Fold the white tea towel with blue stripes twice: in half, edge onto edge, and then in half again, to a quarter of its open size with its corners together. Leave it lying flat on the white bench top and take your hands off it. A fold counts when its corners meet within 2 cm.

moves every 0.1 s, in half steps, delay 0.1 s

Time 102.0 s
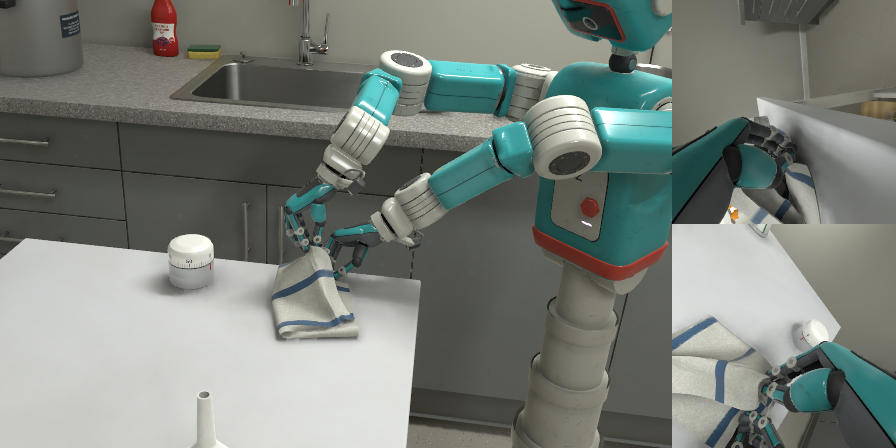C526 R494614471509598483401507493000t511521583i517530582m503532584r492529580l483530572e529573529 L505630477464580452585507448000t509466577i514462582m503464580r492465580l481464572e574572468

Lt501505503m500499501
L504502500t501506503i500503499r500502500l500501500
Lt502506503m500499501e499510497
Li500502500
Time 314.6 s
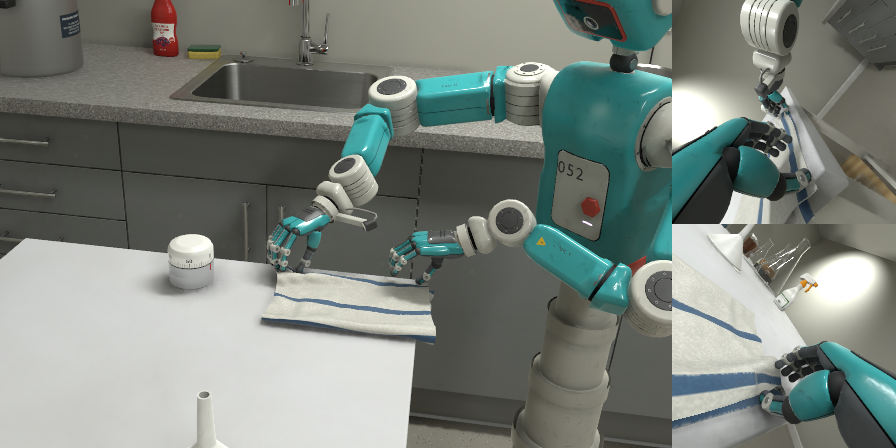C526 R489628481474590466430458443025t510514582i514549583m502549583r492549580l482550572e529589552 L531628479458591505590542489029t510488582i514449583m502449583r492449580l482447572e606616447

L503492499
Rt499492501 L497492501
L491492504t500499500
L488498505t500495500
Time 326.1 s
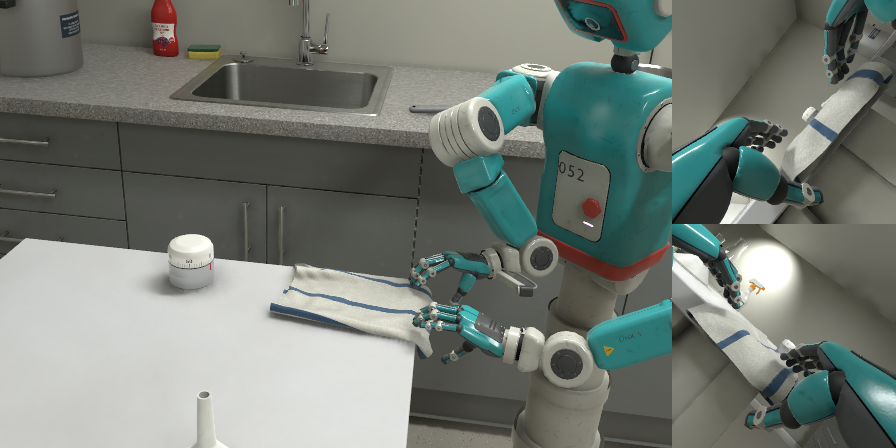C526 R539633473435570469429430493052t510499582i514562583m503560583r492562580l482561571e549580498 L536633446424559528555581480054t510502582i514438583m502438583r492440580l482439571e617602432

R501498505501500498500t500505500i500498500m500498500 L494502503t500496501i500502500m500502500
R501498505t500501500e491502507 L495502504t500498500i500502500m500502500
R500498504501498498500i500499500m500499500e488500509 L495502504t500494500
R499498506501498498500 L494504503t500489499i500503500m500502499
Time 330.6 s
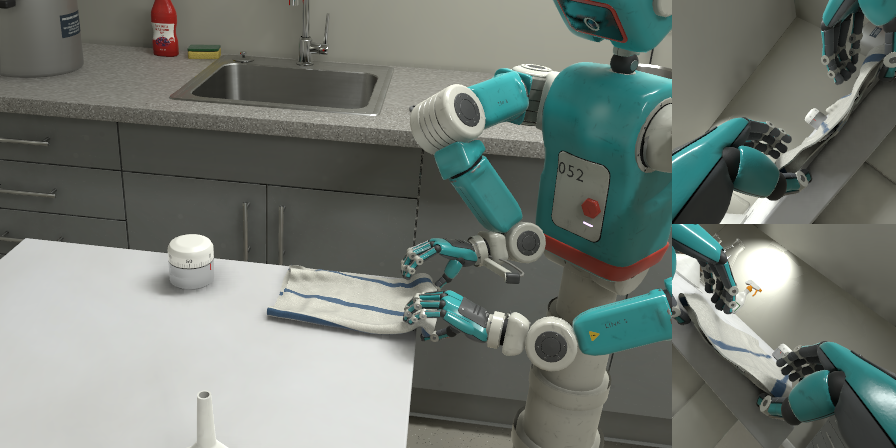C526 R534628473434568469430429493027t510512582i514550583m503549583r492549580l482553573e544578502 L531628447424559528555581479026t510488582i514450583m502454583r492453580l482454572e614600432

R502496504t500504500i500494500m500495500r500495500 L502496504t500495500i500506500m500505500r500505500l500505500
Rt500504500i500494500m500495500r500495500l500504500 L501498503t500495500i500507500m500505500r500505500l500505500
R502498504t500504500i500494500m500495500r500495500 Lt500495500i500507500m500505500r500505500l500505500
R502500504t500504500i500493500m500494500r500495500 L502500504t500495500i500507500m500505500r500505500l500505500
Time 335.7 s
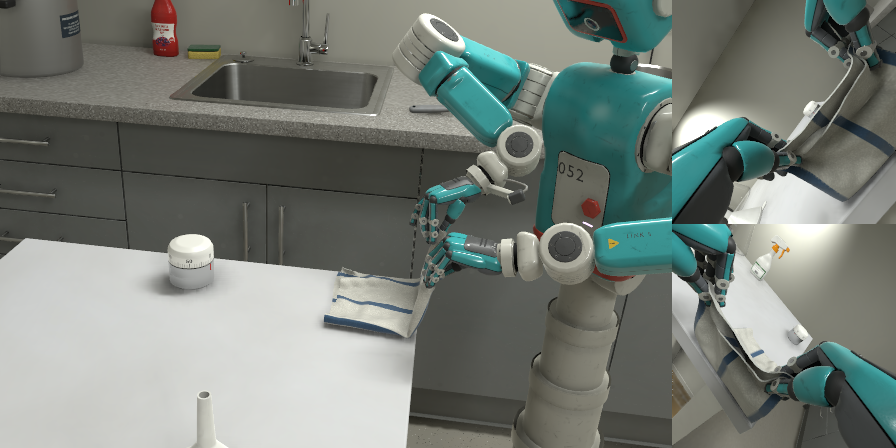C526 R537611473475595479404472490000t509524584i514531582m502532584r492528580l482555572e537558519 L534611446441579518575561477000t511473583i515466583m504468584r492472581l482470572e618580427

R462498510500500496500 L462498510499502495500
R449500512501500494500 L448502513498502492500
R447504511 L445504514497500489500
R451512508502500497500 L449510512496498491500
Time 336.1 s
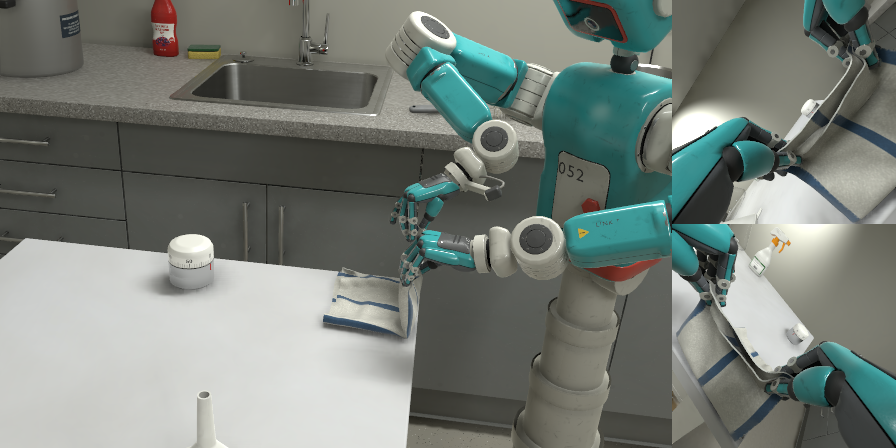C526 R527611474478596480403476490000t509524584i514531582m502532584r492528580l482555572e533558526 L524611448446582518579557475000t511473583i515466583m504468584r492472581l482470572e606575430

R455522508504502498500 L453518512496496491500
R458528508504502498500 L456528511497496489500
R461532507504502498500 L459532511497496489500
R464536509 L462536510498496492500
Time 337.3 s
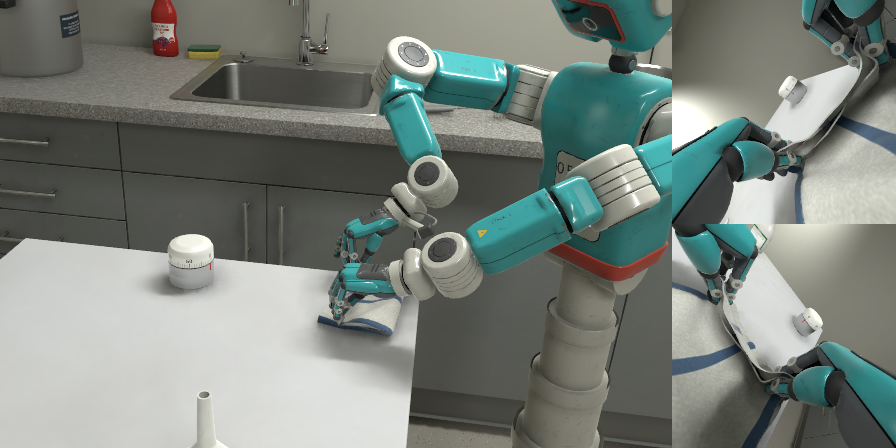C526 R512626477481597484403479491000t509524584i514531582m502532584r492528580l482555572e530568529 L506626451457589512586545476000t511473583i515466583m504468584r492472581l482470572e584579447

L506498501
R503498499
R505496499
hold
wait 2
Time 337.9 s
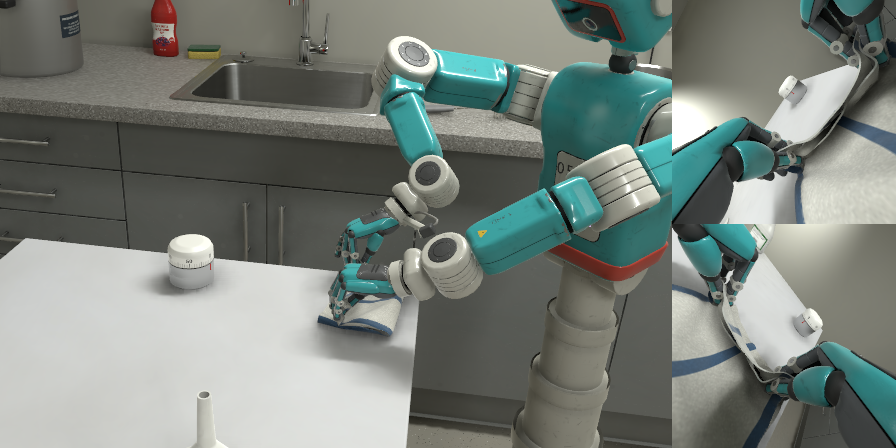C526 R512626476481597484403479491000t509524584i514531582m502532584r492528580l482555572e530568529 L506626451457589512586545476000t511473583i515466583m504468584r492472581l482470572e584579447

R500500500t503520493i498491496m501493497r500501500l500499500 L503498502t501482493i497511495m499507496r500499500l500499500
R497500501t502509497i500500499m500502499r499507501 L501498503t500493497i499502499m498499499r499493501l497493501e498510508
R495500501t501494499i500513501m500513499r499515501l500498500 L499498506t499508499i499491500m498487499r498485501l497484502e495514509
R495500501t501487499i500517501m501520500r499519501 L500498504t498516499i497484499m499484499r499480500l500481500
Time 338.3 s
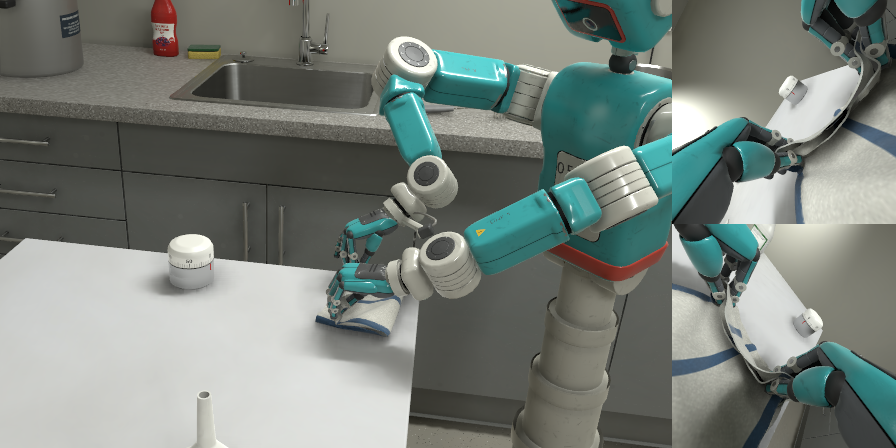C526 R511626476481597484403479491000t509525583i515534583m502536584r491535581l482554572e530568529 L505626451457589512586545476000t510473583i516464583m503465584r491465581l480463574e584581447

R495498501t501485499i499519499m501516499r500516500 L500498504t499518499i498483499m500483499r500486500
R496498500t500490499i499511499r501507499 L500496504t500511499i499490499m500491499r501492499l502494499
R497498501i499504500m501502499r501504499 Lt500504500r501496499l501496499
R497498501t500499500 L502494504
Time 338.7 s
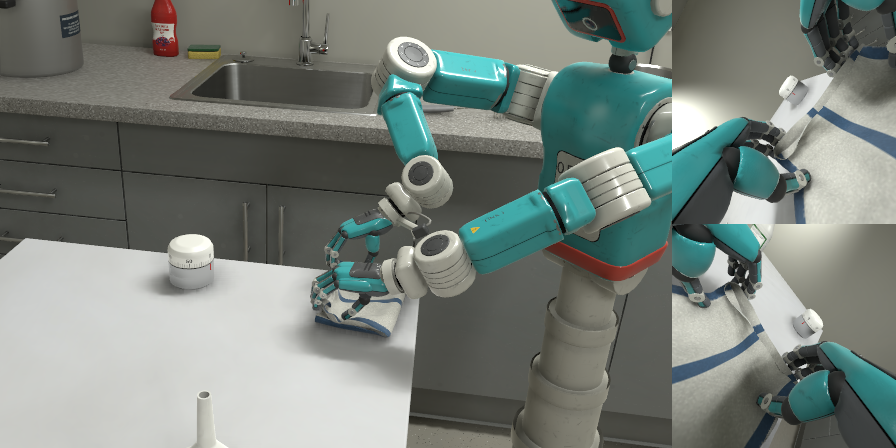C526 R509626476481597484403480491031t510511582i514551583m503551583r492549581l482553572e530568529 L504626452457589512586545476030t510489582i514449582m503449582r491450581l482449573e582581449

R497496501e498510499 L501494505
R497496501e497514501 L500496504i500501501
R497498501e498510499 L502496504
R497498501e499506497 L503496502e500512504
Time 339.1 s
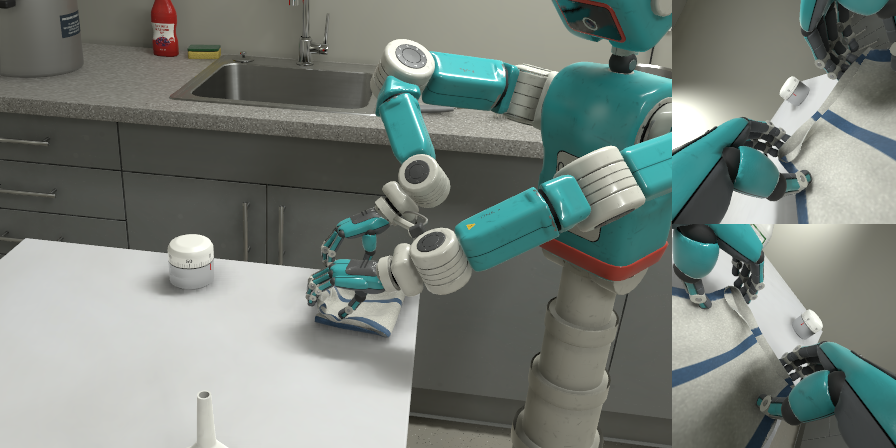C526 R508626476481597484403479491030t510511582i514551583m503551583r492551581l482553572e529570530 L503625452457589512586545476030t510489582i514449583m503449582r492449580l482447572e581581451

hold
hold
hold
L507498504
Rt500497500i500503500m500503500r500503500l500503500 L507496504
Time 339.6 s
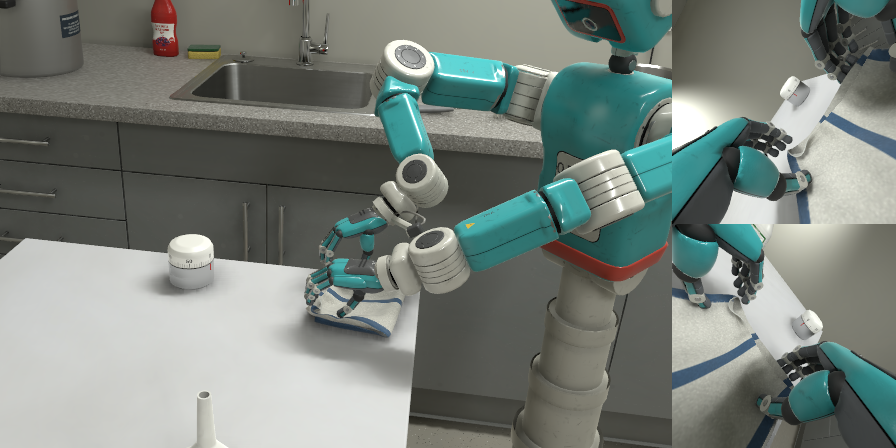C526 R508626476481597484403479491030t510511582i514551583m503551583r492551581l482553572e529570530 L502625452457589512586545476030t510489582i514450583m503449582r492449580l482447572e582582450

R499498502 L508492502
R496496502 L509486501
R494494503 L511482497
R492492502 L514476492
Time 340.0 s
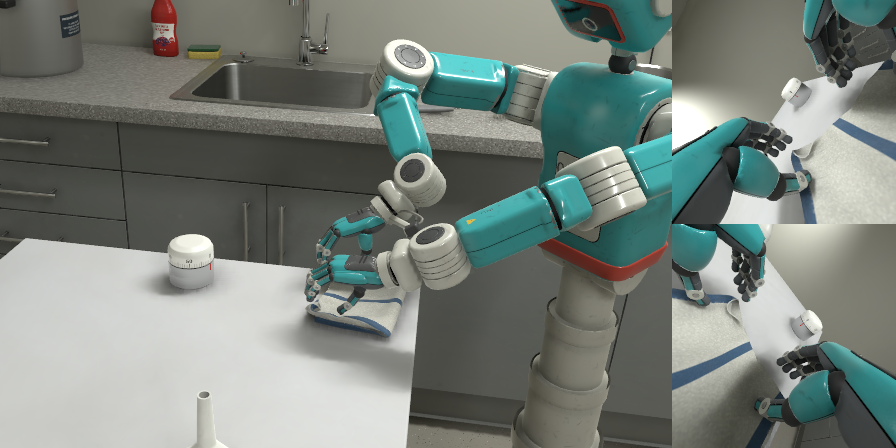C526 R506625476481597484403479491036t510508582i514554583m503554583r492554581l481556572e529569531 L503623452457589512586545476030t510489582i514450583m503449582r492449580l482447572e582580449

R493488500 L519474488
R496480502 L525474482e518488478
R496472507501492505500 L533476471501500503500
R496468511501484510500 L544478461
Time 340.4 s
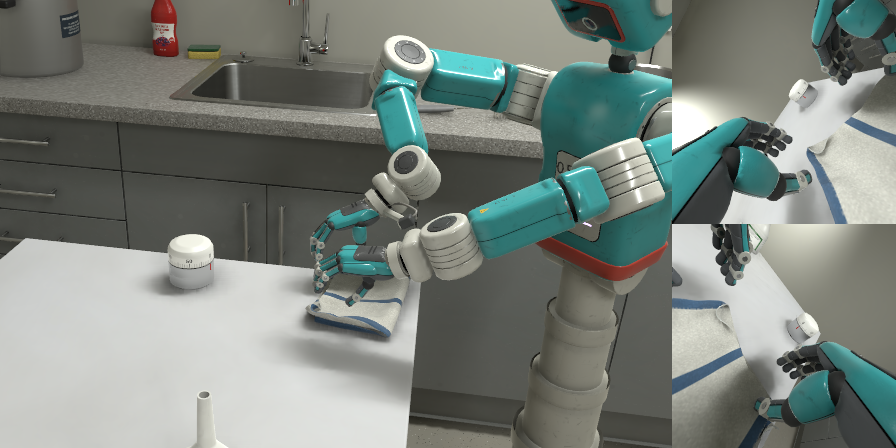C526 R505622476481597484403479491036t510508582i514554583m503554583r492554581l481556572e529568531 L506618448457589512586545476030t510489582i514450583m503449582r492449580l482447572e585577446

R492474518499476513500 L551480458500498504500
R488484523498468515500e495506548 L549484460500498504500
R484492528498466515500e494522557 L545488464502498504500
R480498530499466513500e497530561 L540492468502498504500
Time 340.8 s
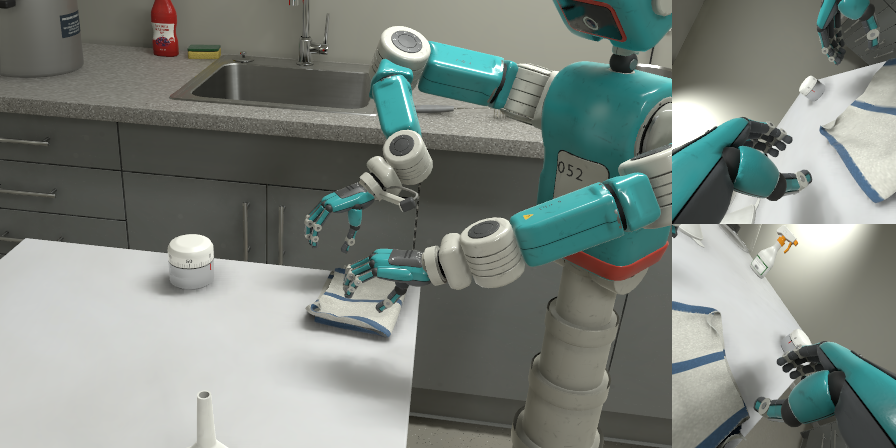C526 R501617481474594478410468470036t510508582i514554583m503554583r492554581l481556572e528568543 L516614438454588512585548478030t510489582i514450583m503449582r492449580l482447572e596573436

R476500532497466512500e501532561 L535492472501498503500
R475500534498466511500e506524557 L531494479501496503500
R479502532498468508500e508522549 L524496486
R482500527498474508500e507524539 L516498493499498502500
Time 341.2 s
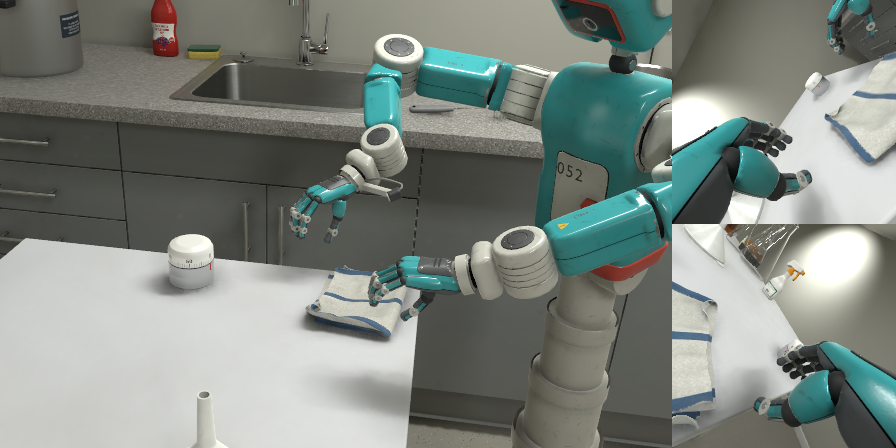C526 R496618486473592472421462451036t510508582i514554583m503554583r492554581l481556572e529572554 L521613433452587512584550480030t510489582i514450583m503449582r492449580l482447572e602573433

R490500517497486505500e505514519
R498500508499496502500e501504503 L506500501
L504500500
hold
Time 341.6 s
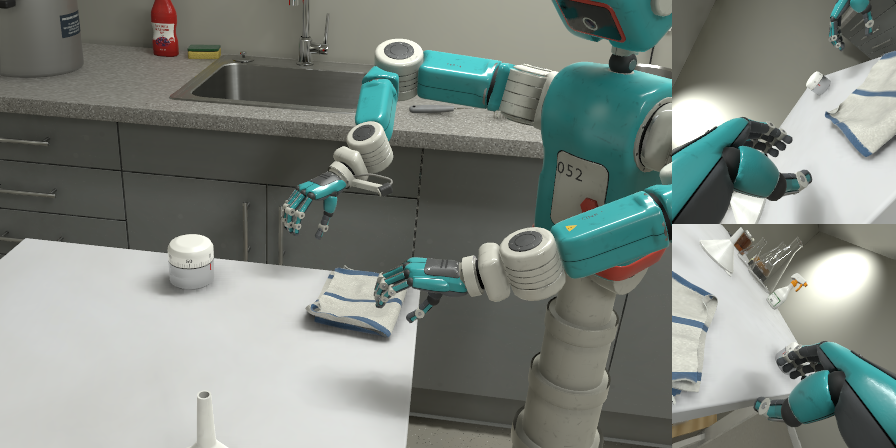C526 R494618489473591468427459445036t510508582i514554583m503554583r492554581l481556572e530575560 L523613433451587511584550480030t510489582i514450583m503449582r492449580l482447572e604573432

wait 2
L506498501
L507498500
L505498499
hold
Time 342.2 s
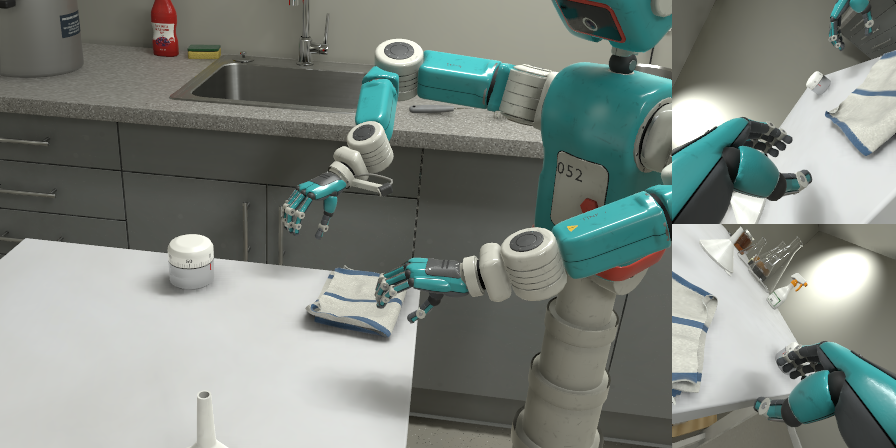C526 R494618489473591468427459445036t510508582i514554583m503554583r492554581l481556572e530575560 L523613432451587511584550480030t510489582i514450583m503449582r492449580l482447572e604573431

hold
R511498490504508493500t500494500i500506500m500506500r500506500l500504500
R518498481510516487500t500490500i500510500m500510500r500510500l501507498e489498468
R526500476514520485500e489494459
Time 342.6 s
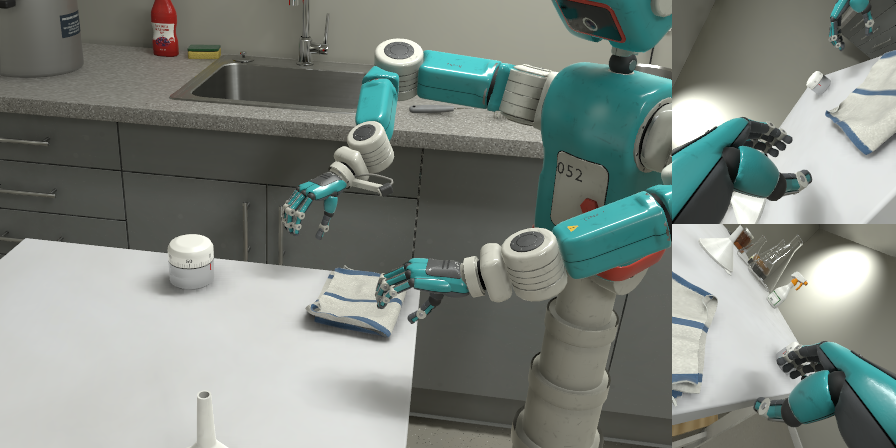C526 R495618488475592471424463447043t510505582i514557583m503557583r492557581l481559572e529575557 L523613432451587511584550480030t510489582i514450583m503449582r492449580l482447572e604573432

R530502476516522481500l500505498e490486450
R531502479515524479500e492482447
R532506482515526479500
R532516484513524478500
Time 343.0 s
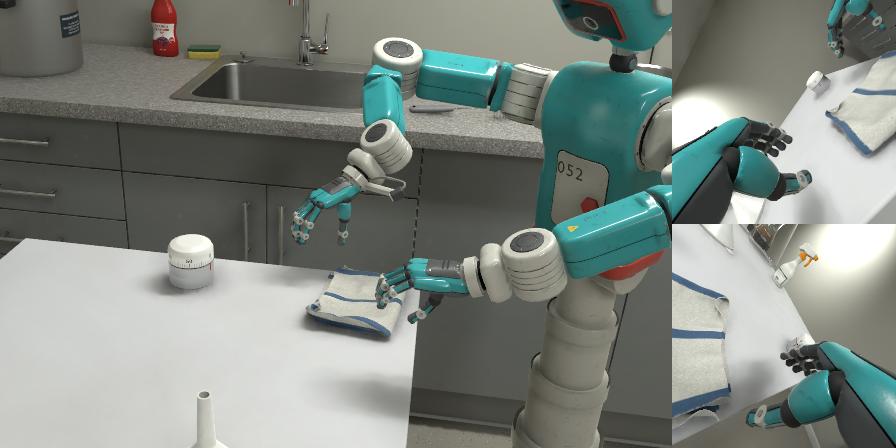C526 R501619483485598485412480458056t510498582i514564583m503564583r492564581l482565570e528572547 L523613432451587511584550480030t510489582i514450583m503449582r492449580l482447572e604573432

R530524488513522475500
R526528492509520477500
R522526494507518481500
R515516498
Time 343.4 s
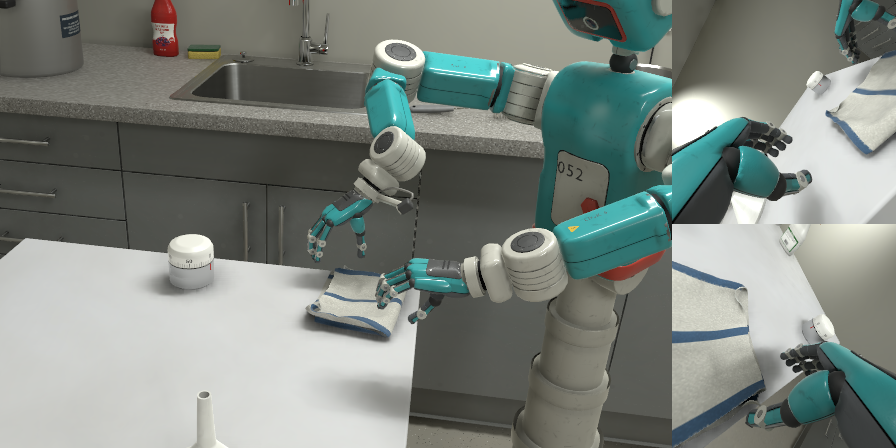C526 R506623481499600493405497470056t510498582i514564583m503564583r492564581l482565570e527572541 L523613432451587511584550480030t510489582i514450583m503449582r492449580l482447572e604573432

hold
R502500504500500500500
hold
hold
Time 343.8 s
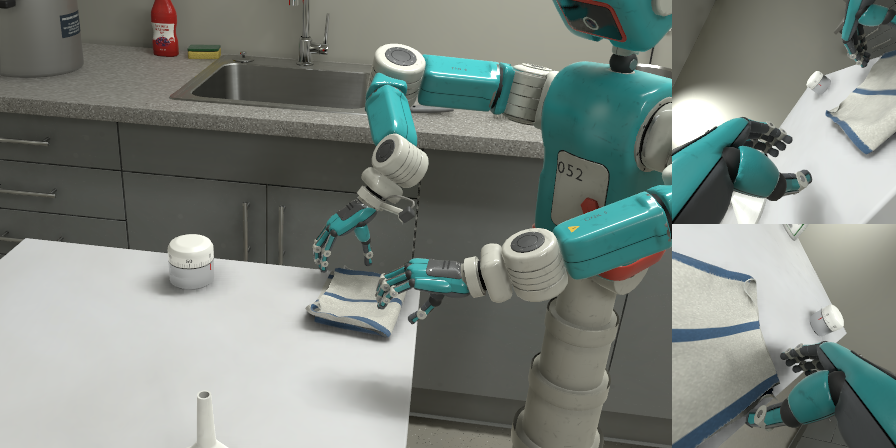C526 R508626481503600495403502474056t510498582i514564583m503564583r492564581l482565570e527573539 L523613432451587511584550480030t510489582i514450583m503449582r492449580l482447572e604573431

R502498501
R502502501501500503500
R503510499500500504500
R504516500500500504500
R503516502
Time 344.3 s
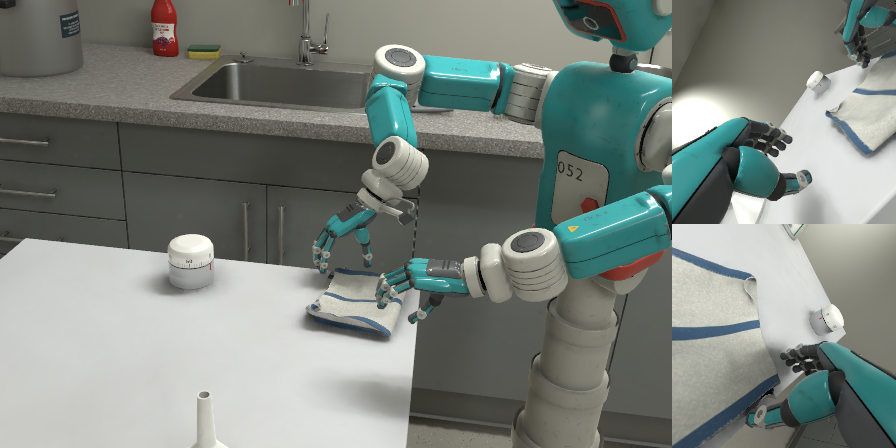C526 R508627480502600495403500474056t510498582i514564583m503564583r492564581l482565570e527573538 L523613432451587511584550480030t510489582i514450583m503449582r492449580l482447572e604573432

R501512503499502502500
R501510503
R503506502
R503502502
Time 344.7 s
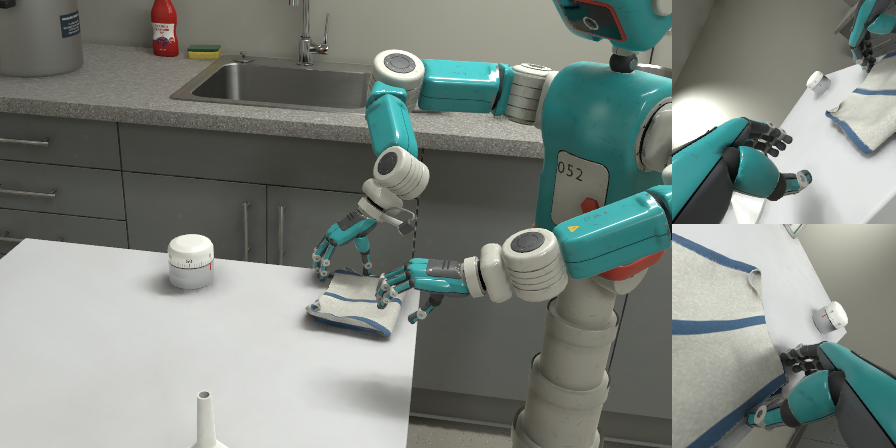C526 R508630480500600495403499475056t510498582i514564583m503564583r492564581l482565570e527575537 L523613432451587511584550480030t510489582i514450583m503449582r492449580l482447572e604573431

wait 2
Ri500498500m500494500r500494500
hold
Ri500498500r499494500
Ri500498500r500494500
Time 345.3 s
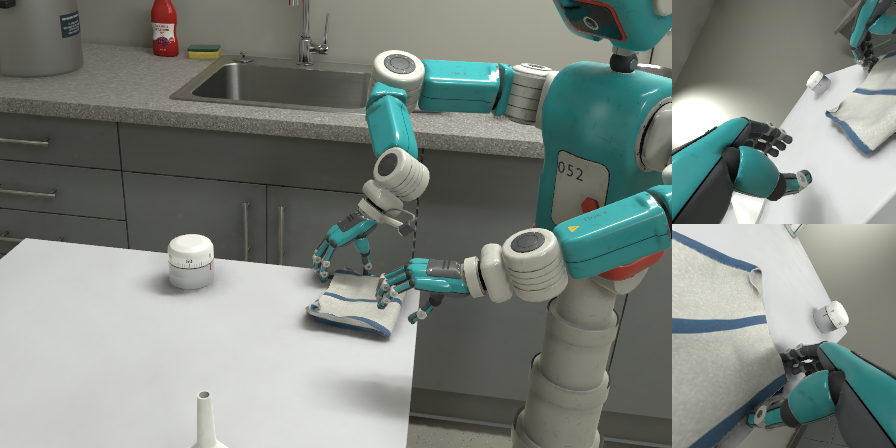C526 R508630480500600495403499475053t510498582i514562583m503560583r492558581l482565570e527575537 L523613432451587511584550480030t510489582i514450583m503449582r492449580l482447572e604573432

Ri500498500r500494500
Ri500498500r500494500
Ri500498500r500495500
Ri500498500r500496500
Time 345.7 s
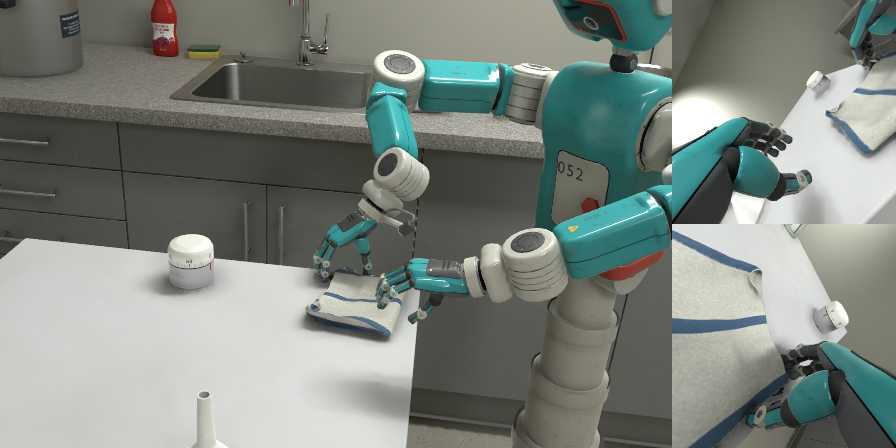C526 R508630480500600495403499475052t510498582i514559583m503559583r491551581l482565570e527575537 L523613432451587511584550480030t510489582i514450583m503449582r492449580l482447572e604573432

Ri500498500
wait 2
Ri500494500m499495500r500496500
hold
Ri500495500r500496500
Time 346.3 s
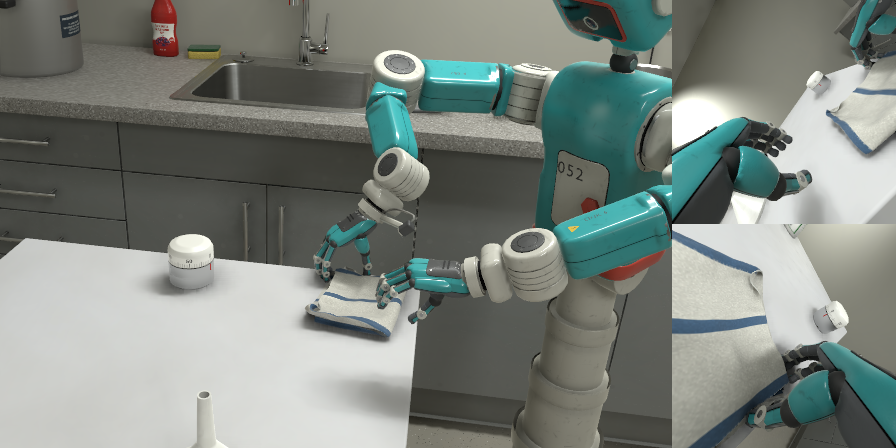C526 R508630480500600495403499475050t510498582i514556583m503558583r492547581l482565570e527575537 L523613432451587511584550480030t510489582i514450583m503449582r492449580l482447572e604573432

Rm500498500r500496500
hold
hold
Rm500498500
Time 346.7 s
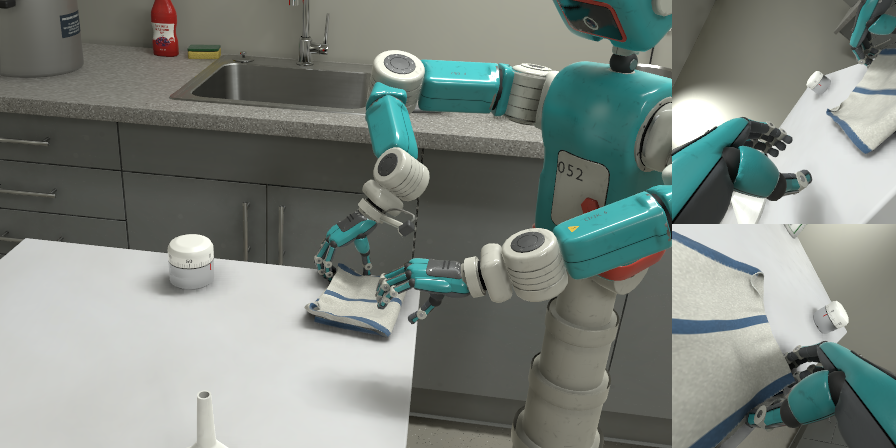C526 R508630480500600495403499475045t510498582i514551583m502554583r492542581l481565570e527575537 L523613432451587511584550480030t510489582i514450583m503449582r492449580l482447572e604573432

Rm500497500
hold
Rm500497500
Rm500497500
hold
Rm500497500 L506500506502498501500t500505500i500494500m500495501r500495500l500495500
L518514520502496504500t500516500i500484500m500483501r500486500l500485496
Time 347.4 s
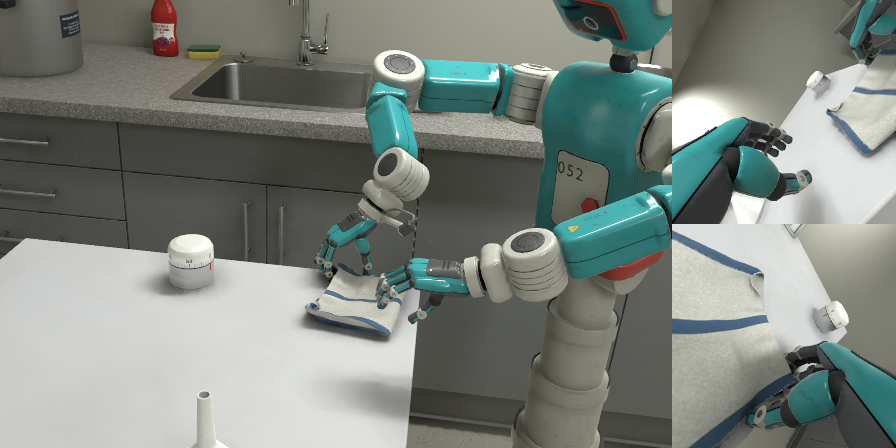C526 R508630480500600495403499475043t510498582i514551583m502551583r492542581l481565570e527575537 L523613432451586511584550480030t510489582i514449583m503449582r492449580l482447572e604573432

Rm500497500 L533528538501496505500t500516499i500484499m500484500r500487500
L544534556502494508500t500511499i500490499m500490499r500490500l500492497
Rm500497500 L545536569502494508500r500495500
L541534576501496505500
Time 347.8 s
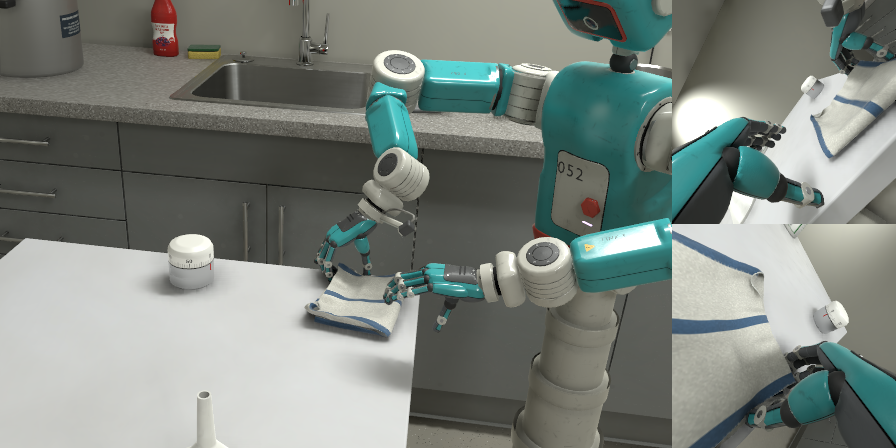C526 R508630480500600495403499475042t510498582i514551583m502547583r492542581l481565570e527575537 L531620443446584511582555485063t510506582i514432583m503432583r491433581l482433568e614585428

L535530579
L523524583
L514520587
L507520590
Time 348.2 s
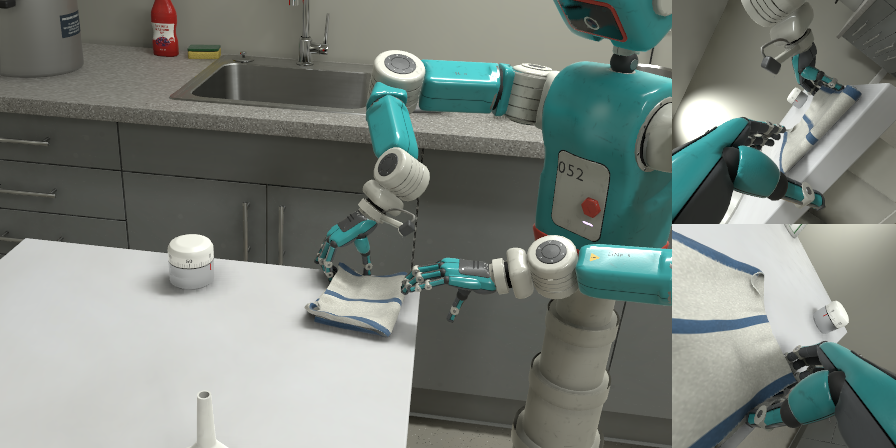C526 R508630480500600495403499475041t510498582i514551583m502546583r492542581l481565570e527575537 L536625458445583510582556485063t510506582i514432583m503432583r491432581l482433568e617594429

L502522583
L499522557e473530521
L496522530e482520515
L498520511e489514510
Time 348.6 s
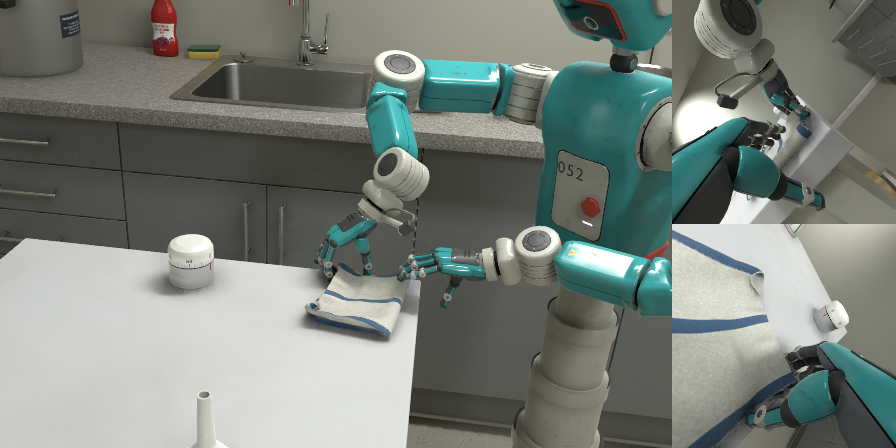C526 R508630481500600495403499475041t510498582i514551583m502546582r492542581l481565570e527575537 L535630472445583510582556485063t510506582i514432583m503432583r491432581l482433568e613603434

L500514504e497508505
L502506501e498504503
Le499500502
hold
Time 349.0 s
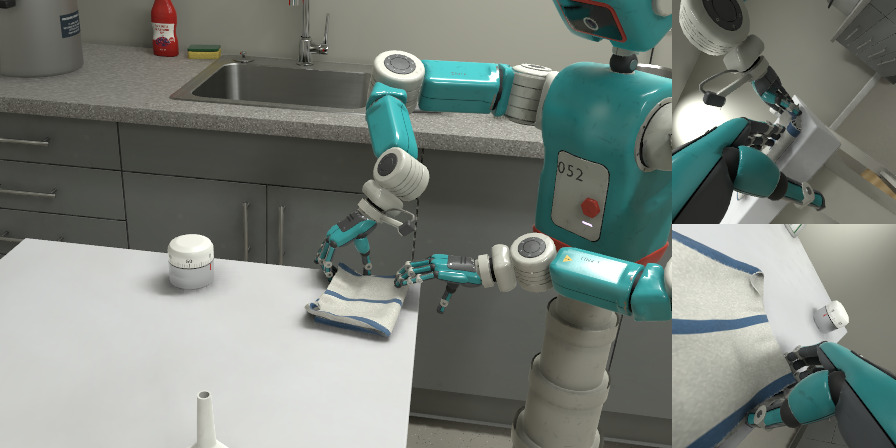C526 R508630481500600495403499475041t510498582i514551583m502546582r492542581l481565570e527575537 L535633473445583511582556485063t510506582i514432583m503432583r491432581l482433568e612606435

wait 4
L500500500
hold
hold
L502498501
hold
hold
L502502501
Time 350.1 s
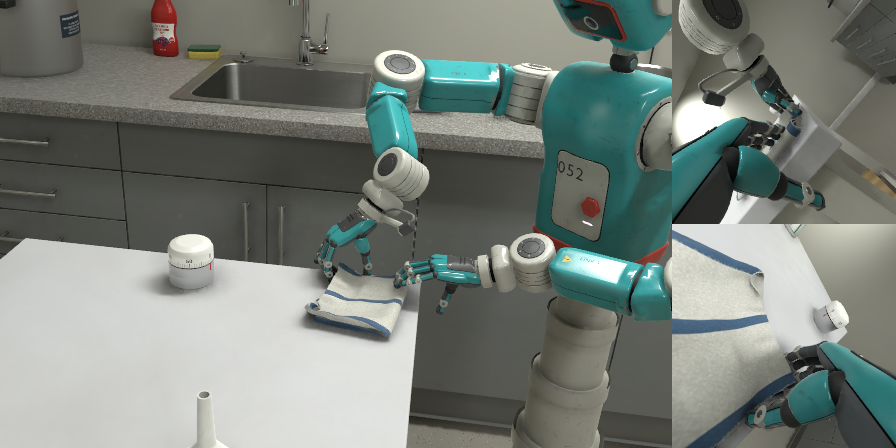C526 R508630481500600495403499475041t510498582i514551583m502546582r492542581l481565570e527575537 L535633473445583511582556485063t510506582i514432583m503432583r491432581l482433568e612605436

L504502500
L506502501
L506500501
L507500500
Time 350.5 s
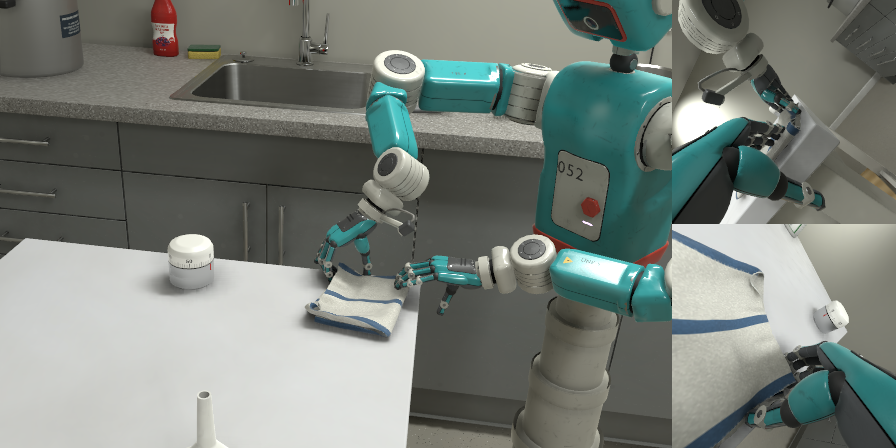C526 R508630481500600495403499475041t510498582i514551583m502546582r492542581l481565570e527575537 L535633473445583511582556485063t510506582i514432583m503432583r491432581l482433568e612606436

L507498500
L509498501
hold
hold
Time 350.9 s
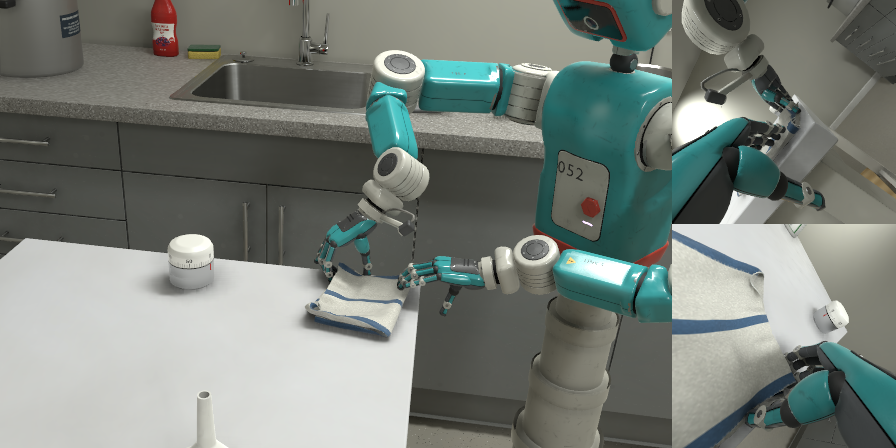C526 R508630481500600495403499475041t510498582i514551583m502546582r492542581l481565570e527575537 L536633472445583510582556485063t510506582i514432583m503432583r491432581l482433568e613606435

hold
L502502501
hold
L501502503
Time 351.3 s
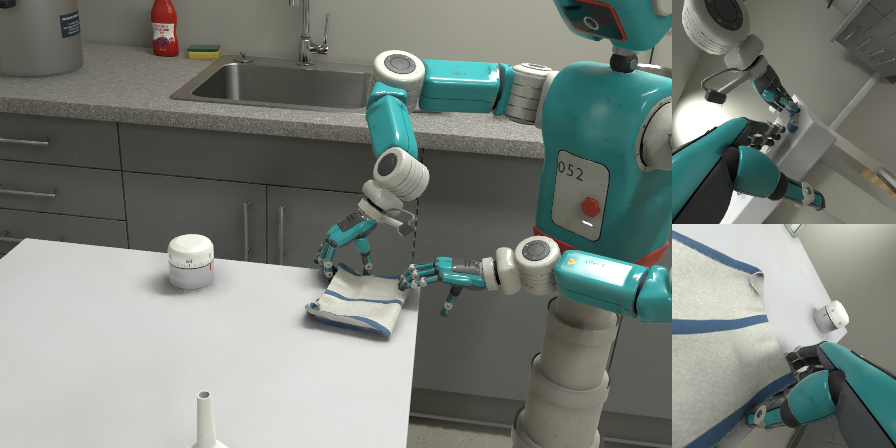C526 R508630481500600495403499475041t510498582i514551583m502546582r492542581l481565570e527575537 L536634472445583511582556485063t510506582i514432583m503432583r491432581l482433568e614606435

L499502502
hold
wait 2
L503500502
L504500500
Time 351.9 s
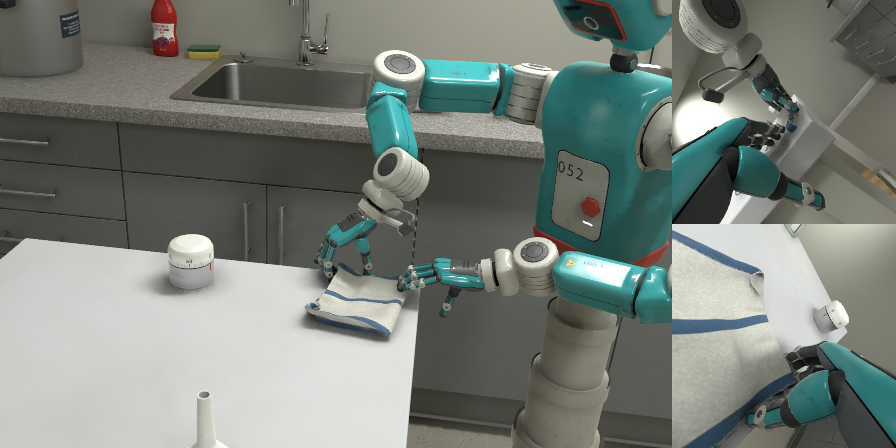C526 R508630481500600495403499475041t510498582i514551583m502546582r492542581l481565570e527575537 L536634473445583511582556485063t510506582i514432583m503432583r491432581l482433568e613606436

L506500501
L506500501
L507500500
hold
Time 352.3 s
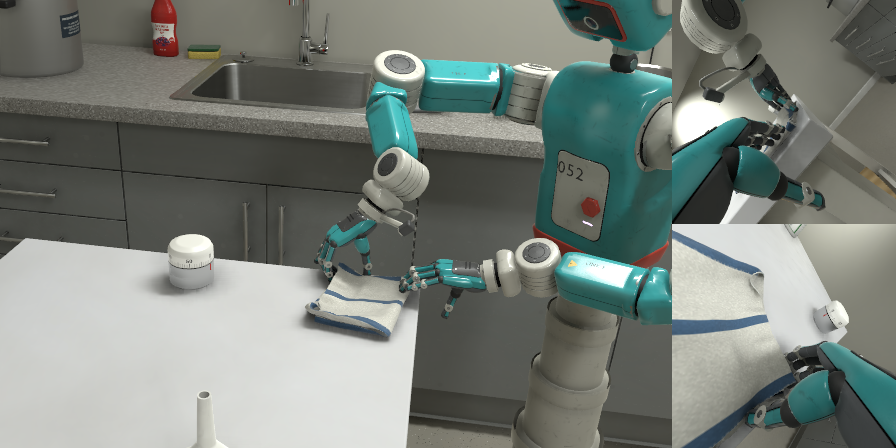C526 R508630481500600495403499475041t510498582i514551583m502546582r492542581l481565570e527575537 L537634472445583511582556485063t510506582i514432583m503432583r491432581l482433568e614607436

L504498500
hold
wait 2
L500494504499498502500
L497488510
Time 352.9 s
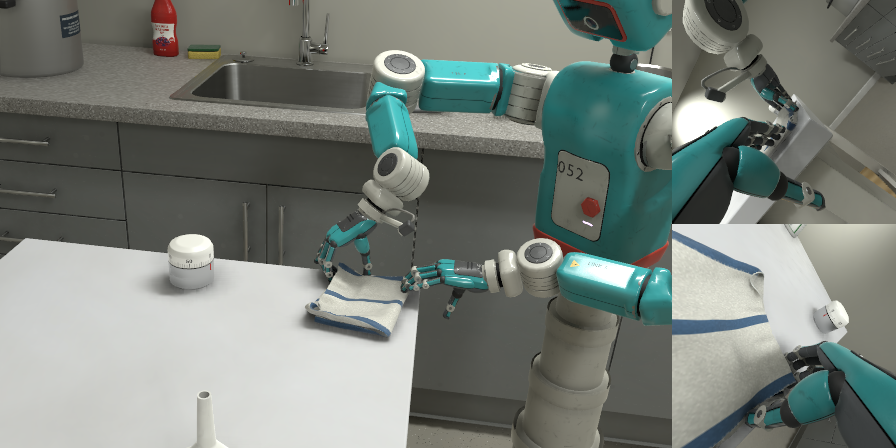C526 R508630481500600495403499475041t510498582i514551583m502546582r492542581l481565570e527575537 L537634472445583510582556486063t510506582i514432583m503432583r491432581l482433568e614607436

L489490519
L484494523
L487502518
L494510510
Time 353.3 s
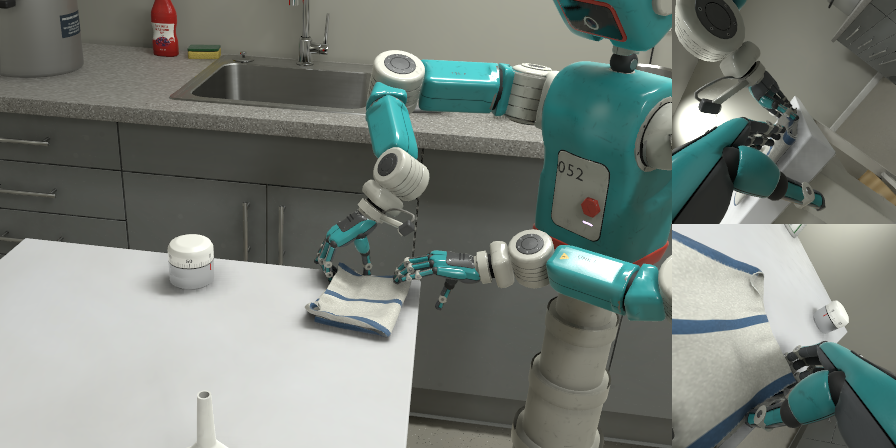C526 R508630481500600495403499475041t510498582i514551583m502546582r492542581l481565570e527575537 L534633476445583510582556486063t510506582i514432583m503432583r491432581l482433568e610608437

L499510506
L502508501
L503504502
hold
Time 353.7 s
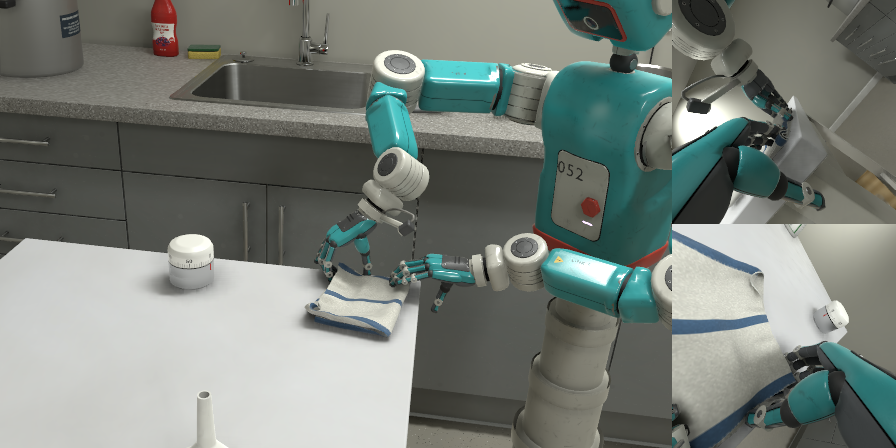C526 R508630481500600495403499475041t510498582i514551583m502546582r492542581l481565570e527575537 L534635477445583510581556486063t510506582i514432583m503432583r491432581l482433568e610609438

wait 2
L503500499
Li500501500
L504500500
L507500500
L509500501
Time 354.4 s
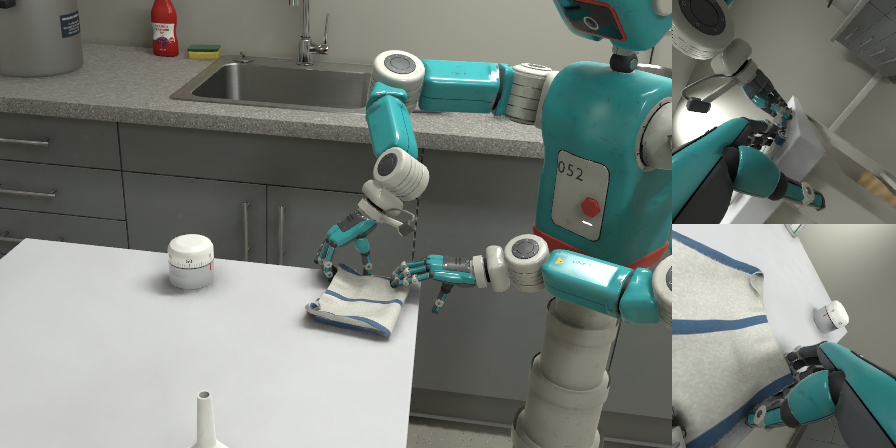C526 R508630481500600495403499475041t510498582i514551583m502546582r492542581l481565570e527575537 L534635477445583510581556486063t510506582i514432582m503432583r491432581l482433568e610609438

L509500501
Lm500501500
Li499502501
Lm500502500
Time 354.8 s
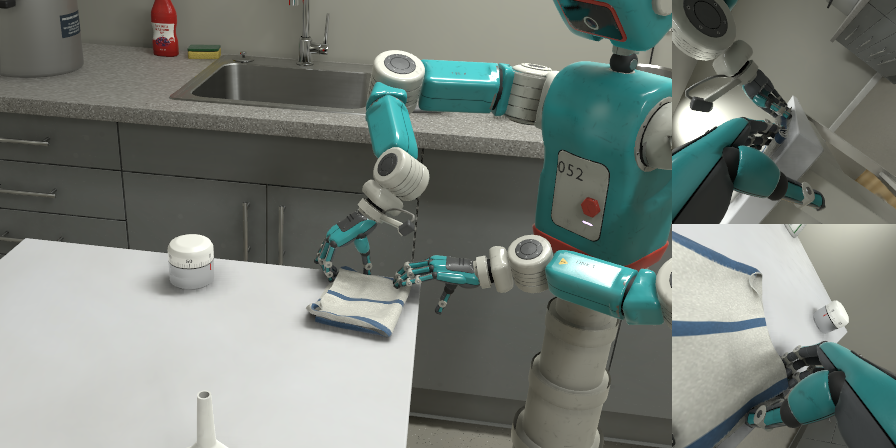C526 R508630481500600495403499475041t510498582i514551583m502546582r492542581l481565570e527575537 L535635476445583510581556486063t510506582i514431582m503431582r491432581l482433568e612609438

hold
hold
L504500500i500502501m500502501
L507500500
L507500500
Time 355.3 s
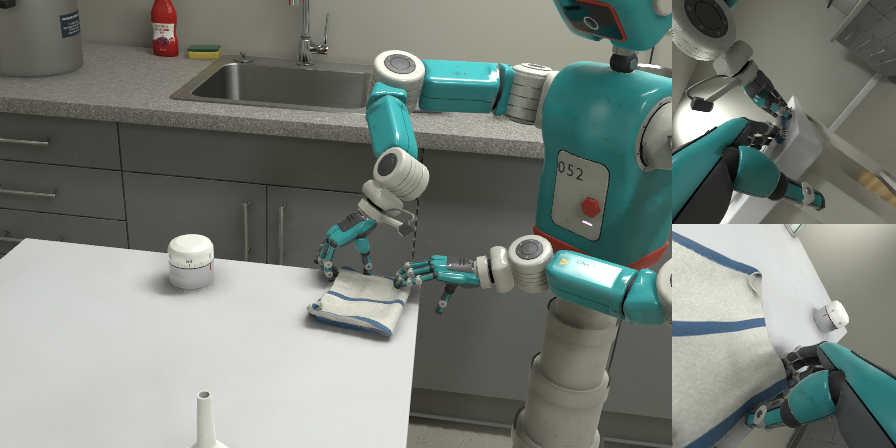C526 R508630481500600495403499475041t510497582i514551583m502546582r492542581l481565570e527575537 L535635476445583510581556486063t510506582i514432582m503431583r491432581l482433568e612609438

L506500501i500503501
Lm500503500
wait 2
Rt500503500i500502500m500502500r500502500l500497501
R502498501t499500500i500514500m501523500r500524500l500501500 Lm500503500
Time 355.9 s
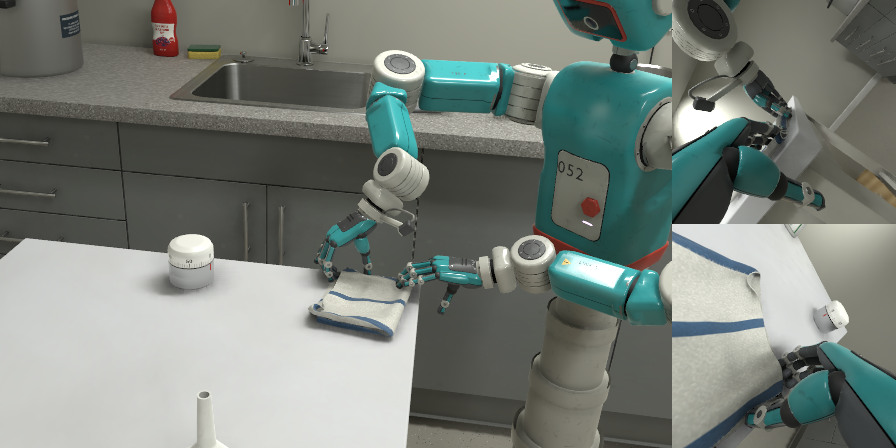C526 R508630481500600495403499475041t510497582i514551583m502546582r492542581l481565570e527575537 L536635476445583510581556486063t510506582i514432583m502432583r491432581l482433568e612609438

R502496501m501526499
R501494503i500509499m501524497l500502499
R499492506m500508498 Li501503501
R499486509m500496501r500501499 L503496499
